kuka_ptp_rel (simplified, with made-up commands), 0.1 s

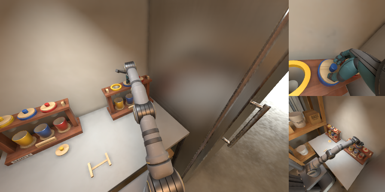R joints 16 57 -3 26 -4 53 34, 710 -189 267, 26 16 -95, 71 -70 8, 37, tips 13 15 104, 20 63 105, 6 64 105. Torso joints 586. Base. Camera 13 112 710, 66 -42 -62, -54 -84 0

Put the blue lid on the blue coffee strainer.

PTP_REL {A1 -0.17, A2 -4.08, A3 -0.09, A4 5.33, A5 -0.07, A6 -1.26, A7 0.01}
GRIP(37.5)
